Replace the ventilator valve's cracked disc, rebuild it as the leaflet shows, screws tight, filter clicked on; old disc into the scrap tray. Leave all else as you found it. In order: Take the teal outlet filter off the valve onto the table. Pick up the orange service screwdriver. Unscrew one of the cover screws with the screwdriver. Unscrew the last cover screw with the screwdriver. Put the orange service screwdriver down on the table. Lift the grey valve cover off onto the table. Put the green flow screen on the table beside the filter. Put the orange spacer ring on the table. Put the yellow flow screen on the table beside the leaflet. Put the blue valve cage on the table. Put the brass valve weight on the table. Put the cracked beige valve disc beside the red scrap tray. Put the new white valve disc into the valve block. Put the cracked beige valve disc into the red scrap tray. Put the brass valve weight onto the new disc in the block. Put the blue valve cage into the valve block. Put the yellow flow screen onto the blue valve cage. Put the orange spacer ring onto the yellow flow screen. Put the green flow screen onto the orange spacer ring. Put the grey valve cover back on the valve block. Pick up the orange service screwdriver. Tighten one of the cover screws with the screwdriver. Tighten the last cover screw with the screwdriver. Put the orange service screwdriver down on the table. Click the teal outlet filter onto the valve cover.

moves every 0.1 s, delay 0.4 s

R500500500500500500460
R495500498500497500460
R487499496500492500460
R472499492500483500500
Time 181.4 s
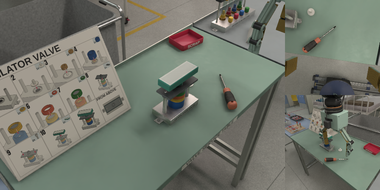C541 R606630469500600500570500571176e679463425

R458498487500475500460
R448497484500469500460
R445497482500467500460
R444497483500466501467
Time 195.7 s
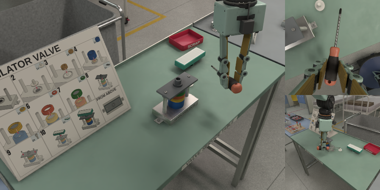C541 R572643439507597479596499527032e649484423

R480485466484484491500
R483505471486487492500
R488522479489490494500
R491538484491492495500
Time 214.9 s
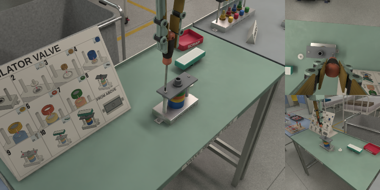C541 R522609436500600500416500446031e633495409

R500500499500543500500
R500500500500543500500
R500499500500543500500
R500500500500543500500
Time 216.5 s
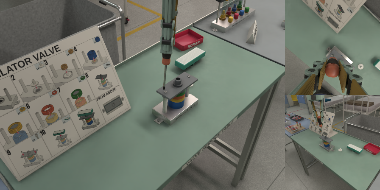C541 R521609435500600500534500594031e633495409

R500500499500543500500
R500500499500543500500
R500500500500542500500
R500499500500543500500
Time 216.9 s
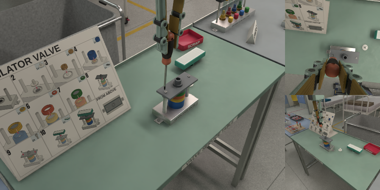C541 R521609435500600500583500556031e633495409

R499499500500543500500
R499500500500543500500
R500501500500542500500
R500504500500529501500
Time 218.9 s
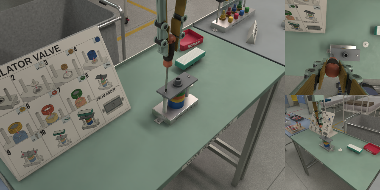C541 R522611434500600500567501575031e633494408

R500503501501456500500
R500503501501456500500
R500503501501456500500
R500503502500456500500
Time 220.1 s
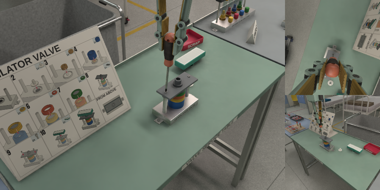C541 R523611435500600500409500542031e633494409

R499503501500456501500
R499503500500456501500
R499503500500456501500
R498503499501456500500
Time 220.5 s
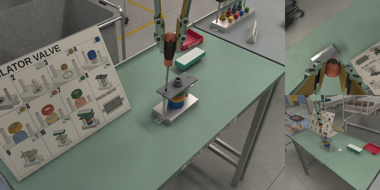C541 R522611436501600500402500481031e633496409

R499503500500467500500
R499503500500484501500
hold
hold
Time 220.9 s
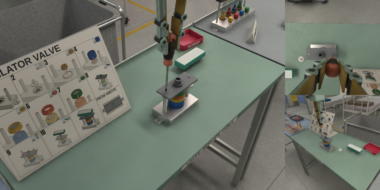C541 R522611436500600500431500427031e632496409

R500502500
R500498500
R500495500500502500500
R500494499500516500500
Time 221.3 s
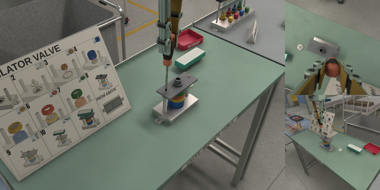C541 R522611436500600500449500414031e632496409

R500497499500533500500
R500500499500542500500
R500500500500543500500
R500499500500542500500
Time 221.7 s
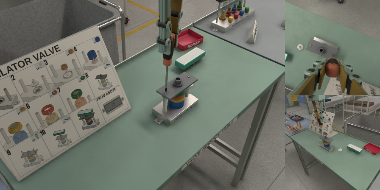C541 R522609436500600500446500416031e633495409

R500499500500543500500
R499500500500543500500
R500500500500543500500
R500500499500543500500
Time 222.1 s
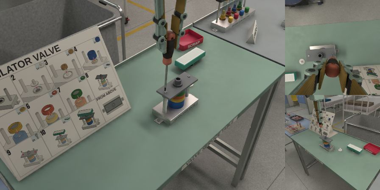C541 R522609436500600500408500460031e633495409

R500500499500543500500
R500500500500543500500
R500500500500543499500
R500499500500543500500
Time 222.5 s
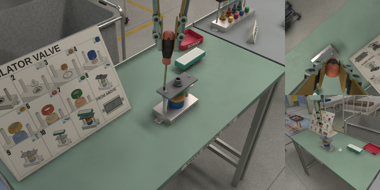C541 R521609436500600500402500521031e633495409

R499500499500543500500
R500499499500543500500
R500500500500543500500
R500500500500543500500
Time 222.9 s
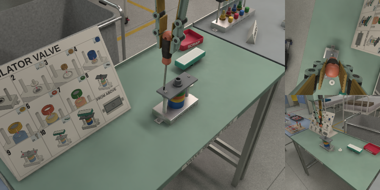C541 R521609435500600500433500574031e633495409

R500500500500543500500
R500500499500543500500
R500500499500543500500
R499499500500543500500
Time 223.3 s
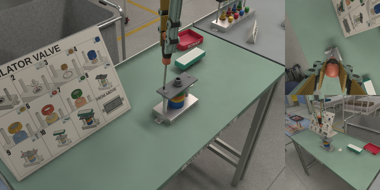C541 R521609435500600500488500599031e633495409

R499500500500543500500
R500500500500543500500
R500500500500544501500
R500499500500543501500
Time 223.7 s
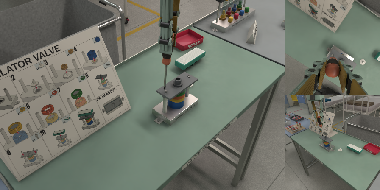C541 R521609435500600500548500588031e632495409

R500499499500543500500
R500500499500543500500
R500500500500543500500
R500500500500543500500
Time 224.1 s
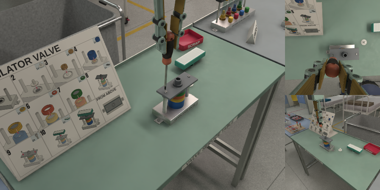C541 R521609435500600500590500543031e633495409

R500500500500543500500
R500500499500542500500
R500503500500529500500
R500507500
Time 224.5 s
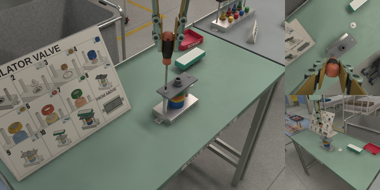C541 R521609435500600500598500482031e632495409

R500507500500488500500
R501503499500469500500
R501503499500459500500
R501503499500456500500
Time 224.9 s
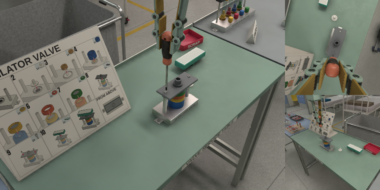C541 R521610435500600500579500438031e632496409

R501503499500456500500
R501503499500456500500
R500503499500456500500
R500503500500456500500
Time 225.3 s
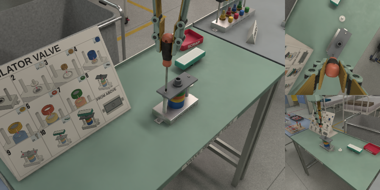C541 R521611434500600500597500476031e633495408

R501503500500456500500
R501503500500456500500
R501503500500456500500
R501503501500456500500
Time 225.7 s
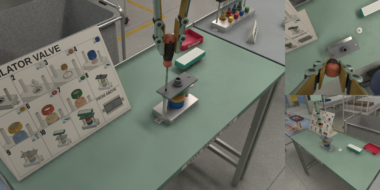C541 R522611434500600500593500537031e633495408

R501503501500456500500
R501503501500456500500
R500503501501456500500
R501503501501456500500
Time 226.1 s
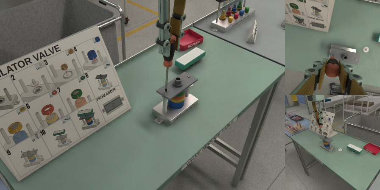C541 R522611434500600500554500584031e633495408

R501503501500456500500
R500503502500456500500
R500503502500456500500
R500503501501456500500
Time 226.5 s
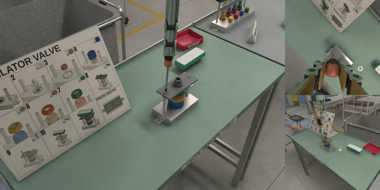C541 R523611434500600500495500600031e634494408

R499503501501456500500
R499503501501456500500
R499503502500456500500
R499503502500456500500
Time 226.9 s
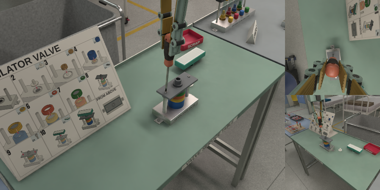C541 R523611435500600499438500578031e634494409

R499503501500456500500
R499503501501456500500
R498503500501456500500
R498503501500456500500
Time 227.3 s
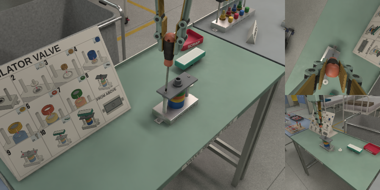C541 R523611435500600500404500527031e633495409

R498503501500456500500
R499503500500456501500
R499503500500456501500
R499503500500467501500
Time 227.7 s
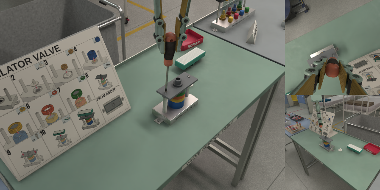C541 R522611436500600500406500466031e633496409

R499503500500483500500
hold
hold
R500502500
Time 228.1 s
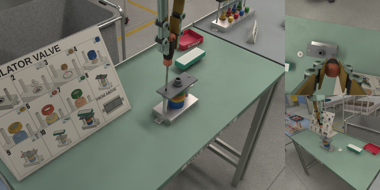C541 R522611436500600500443500418031e632496409

R500498500
R500495500500503500500
R500494500500517500500
R500497500500533500500
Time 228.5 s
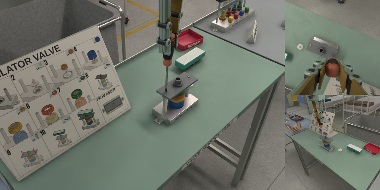C541 R522611436500600500449500414031e632496409

R500500500500542500500
R500500499500543500500
R500499499500543500500
R500499500500543500500
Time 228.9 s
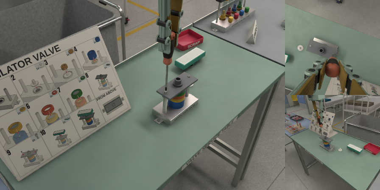C541 R522609436500600500436500423031e633495409

R500500500500543500500
R499500500500543500500
R499500499500543500500
R500500499500543500500
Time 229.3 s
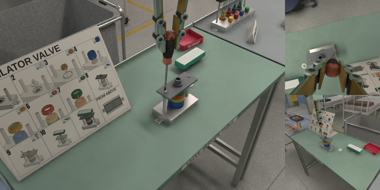C541 R522609435500600500403500475031e633495409

R500500500500543500500
R500499500500543500500
R500500500500543500500
R500500499500543500500
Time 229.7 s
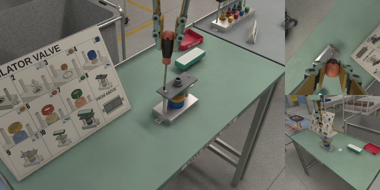C541 R521609435500600500407500536031e633495409

R500500500500543500500
R500499500500543500500
R500500500500543500500
R500500499499543500500
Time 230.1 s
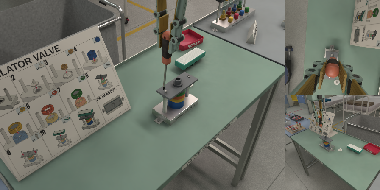C541 R521609435500600500445500583031e633495409

R500500499499543500500
R500500500500543500500
R500500500500544500500
R499500500500543500500
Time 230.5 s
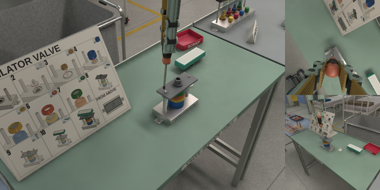C541 R521609435500600500504500600031e633495409

R500499500500543500500
R500499499500543500500
R500500499500543500500
R499500500500543500500
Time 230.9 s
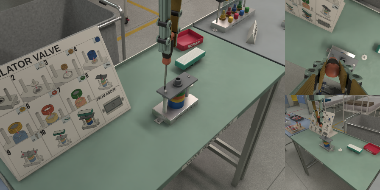C541 R521609435500600500562500579031e633495409

R500500500500543500500
R500499500500543500500
R500499500500543500500
R500500500500543500500
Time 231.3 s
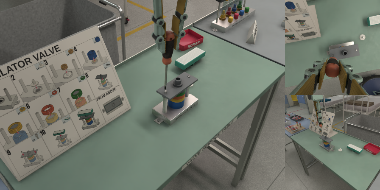C541 R521609435500600500596500529031e633495409

R500501499500542500500
R500503499500529500500
R500507500
R500507500500488500500
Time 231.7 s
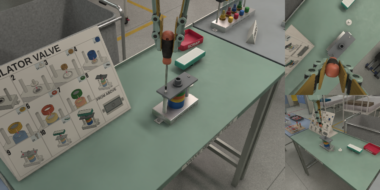C541 R521609435500600500594500467031e632495409

R501503499500469500500
R500503499500459500500
R501503499500457500500
R501503499500456500500
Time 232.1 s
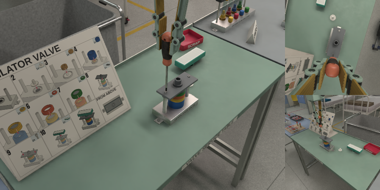C541 R521611435500600500579500439031e632496409

R501503499500456500500
R501503499500456500500
R501503500500456499500
R501503500500456500500
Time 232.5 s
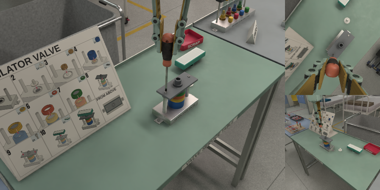C541 R521611434500600500600500491031e633495408

R501503500500456500500
R501503500500456500500
R501503501500456500500
R501503501500456500500
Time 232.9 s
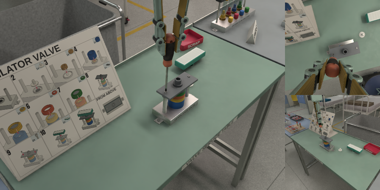C541 R522611434500600500586500551031e633495408

R501503501500456500500
R500503501501456500500
R500503501501456500500
R500503501500456500500
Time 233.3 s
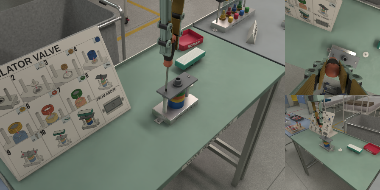C541 R522611434500600500540500591031e633494409

R500503502500455500500
R500503501500455500500
R500503501501456500500
R500503501501456500500
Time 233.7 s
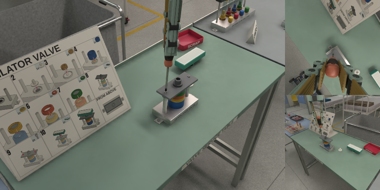C541 R523611434500600500480500598031e633494409

R500503502500456500500
R499503502500456500500
R499503502500456500500
R499503501501456500500
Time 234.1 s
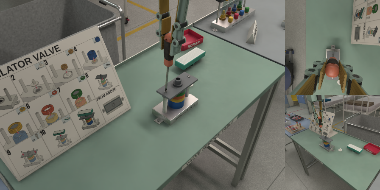C541 R523610435500600500426500568031e634494409

R498503501501456500500
R498503500500456500500
R499503500500456500500
R499503500500456500500
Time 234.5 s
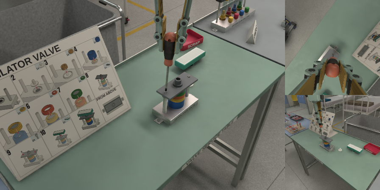C541 R523610436500600499401500512031e633495409

R499503500500456501500
R499503500500457500500
R498503500500467500500
R499503500500483500500
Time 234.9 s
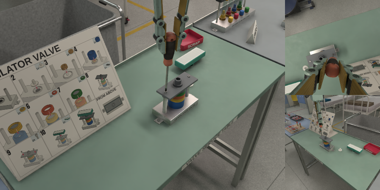C541 R522610436500600500412500452031e633495409

hold
hold
R500502500
R500498500
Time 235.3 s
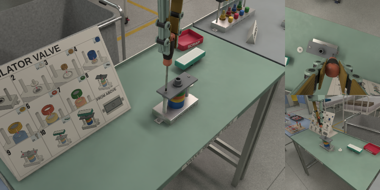C541 R522610436500600500448500415031e632496409

R500495500500503500500
R500494500500517500500
R500497500500533500500
R500500499500541500500
R500500499500543500500
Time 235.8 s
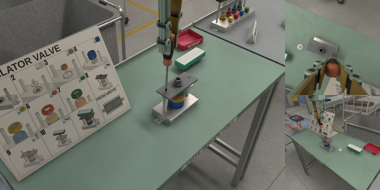C541 R521610436500600500449500414031e632496409

R500499500501543500500
R500499500501543500500
R500500499500543500500
R500500499500543500500
